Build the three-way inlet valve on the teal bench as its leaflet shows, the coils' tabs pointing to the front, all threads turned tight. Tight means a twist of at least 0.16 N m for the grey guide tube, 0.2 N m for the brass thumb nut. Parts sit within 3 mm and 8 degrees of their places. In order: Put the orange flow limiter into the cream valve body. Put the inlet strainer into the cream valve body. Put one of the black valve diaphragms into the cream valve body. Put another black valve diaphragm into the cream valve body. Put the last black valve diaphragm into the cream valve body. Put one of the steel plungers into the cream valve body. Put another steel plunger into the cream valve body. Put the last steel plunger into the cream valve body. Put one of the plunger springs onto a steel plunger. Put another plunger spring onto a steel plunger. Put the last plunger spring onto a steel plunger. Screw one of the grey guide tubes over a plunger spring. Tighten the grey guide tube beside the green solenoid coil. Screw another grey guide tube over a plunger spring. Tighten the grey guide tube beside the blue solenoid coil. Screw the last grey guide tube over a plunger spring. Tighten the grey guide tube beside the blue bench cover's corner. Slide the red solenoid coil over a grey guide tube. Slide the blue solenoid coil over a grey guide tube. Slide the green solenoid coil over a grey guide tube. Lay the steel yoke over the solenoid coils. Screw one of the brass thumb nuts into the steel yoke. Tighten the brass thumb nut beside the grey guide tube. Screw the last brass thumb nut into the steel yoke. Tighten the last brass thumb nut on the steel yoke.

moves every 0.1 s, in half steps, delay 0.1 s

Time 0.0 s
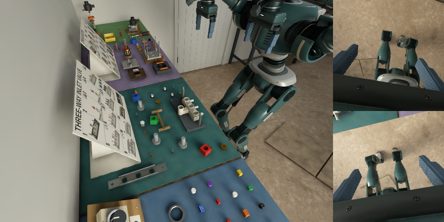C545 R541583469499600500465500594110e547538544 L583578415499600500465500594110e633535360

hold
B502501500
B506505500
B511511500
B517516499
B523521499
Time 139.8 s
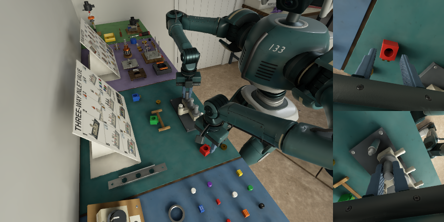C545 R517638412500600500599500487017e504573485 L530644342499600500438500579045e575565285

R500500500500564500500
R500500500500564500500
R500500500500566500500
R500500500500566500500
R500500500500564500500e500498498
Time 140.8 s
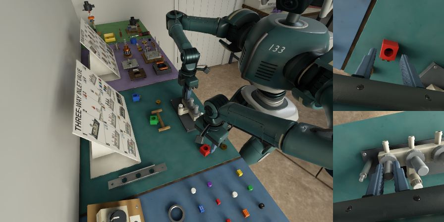C545 R517638412499600500528500404018e504574485 L530644342499600500438500579045e575565285

R500500500500548500500
R500500500500496500500
hold
hold
hold
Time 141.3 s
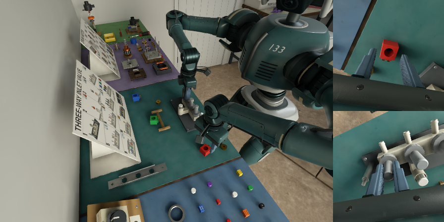C545 R517638412499600499519500402017e504574485 L530644342499600500438500579045e575565285

hold
R500500500500498500528
hold
hold
hold
hold
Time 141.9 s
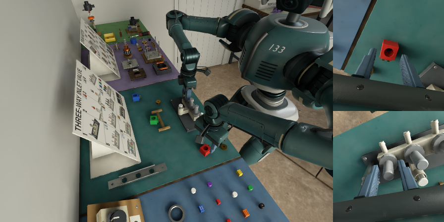C545 R517638412499600499520500402045e504574485 L530644342499600500438500579045e575565285

hold
R500500500500502500500
R500500500500526500500
R500500500500558500500
R500500500500580500500
R500500500500582500500
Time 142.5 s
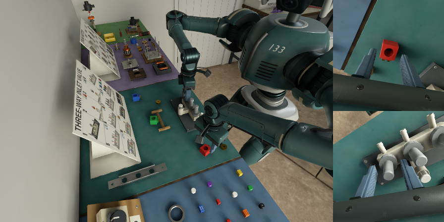C545 R517638412499600499493499400045e504574485 L530644342499600500438500579045e575565285

R500510500500556500500
R500522500500524500500
R502526500
R500522500
R500512500
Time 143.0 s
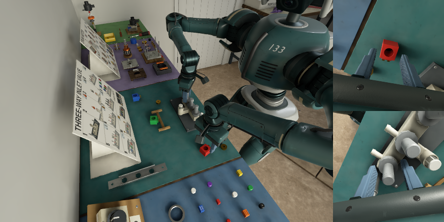C545 R517642412499600499461499408045e504577485 L530644342499600500438500579045e575565285

hold
hold
R500500500500500500481
hold
hold
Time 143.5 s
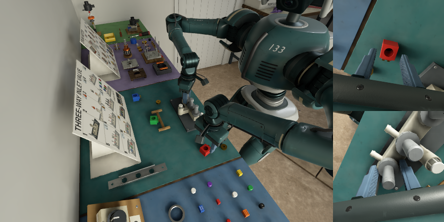C545 R517643412499600499461499408036e504578485 L530644342499600500438500579045e575565285

hold
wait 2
R500500500500520500500
R500500500500542500500
R500500500500554500500e500500502
R500500500500550500500
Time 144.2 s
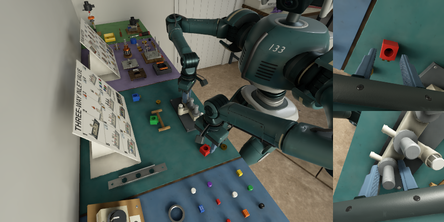C545 R517643412499600499445499417036e504578485 L530644342499600500438500579045e575565285

R500500500500532500500
hold
R500500500500504500500
hold
hold
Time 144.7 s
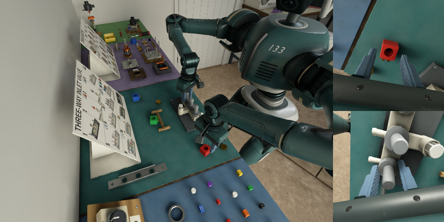C545 R517643412499600499430499428035e504578485 L530644342499600500438500579045e575565285

R500500500500502500510 L500518500500502500495
L498534502
L498538502
L500530500
L500518500
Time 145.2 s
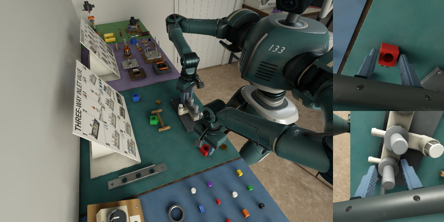C545 R517643412499600499430499429045e504578485 L530651342499600500439500579040e573569286

L500508500
hold
L500500500500500500486
hold
hold
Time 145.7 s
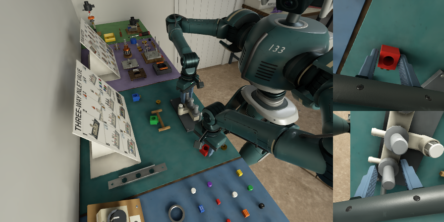C545 R517643412499600499430499429045e504578485 L530652342499600500439500579032e573569286

hold
hold
L500500500500500500494
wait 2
R500470500
R496438499500498500500 L500496502
R478410499500494500500 L492480513500502500500
R453410502500488500500e507454509 L480462530500504500500
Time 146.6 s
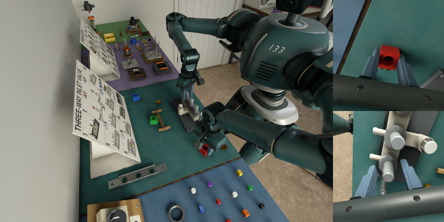C545 R517635412499600499430499428045e505573486 L530651342499600500439500579031e572568286

R417444503500474500500e506472513 L463456551500508500500
R388490505500462500500e502498502 L452458568500512500500
R374520507500458498500e497514494 L447462577500512500500
R372526507500458500500 L444462581500512502500
R374530509500458502500 L450464584500512502500
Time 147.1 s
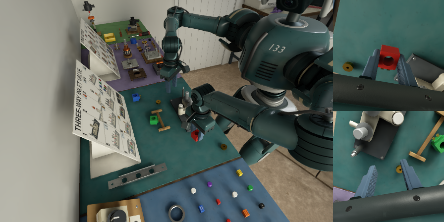C545 R492627412501600499453500412045e505571486 L519640358499600500446500584031e558564300

R375532513500456502500 L458462587500514500500
R379538526500446502500 L473462591500514500500e455480575
R386544537500436502500 L487464593500512500500
R399546545500432502500 L503464597500510502500
R415544547500436502500 L513466597502512500500
